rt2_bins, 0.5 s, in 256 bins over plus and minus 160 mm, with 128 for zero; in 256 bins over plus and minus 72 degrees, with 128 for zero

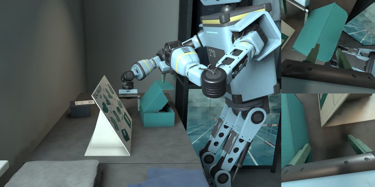R 575 -78 44, 0 52 -85, 100 0 0, 110. L 366 44 252, -1 -55 -83, -96 -21 16, 50. Base. Camera 640 1404 540, -9 -96 -26, -100 9 1

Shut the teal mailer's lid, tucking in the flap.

0 128 128 129 128 128 128 0 116 69 115 164 103 105 140 128 128 128
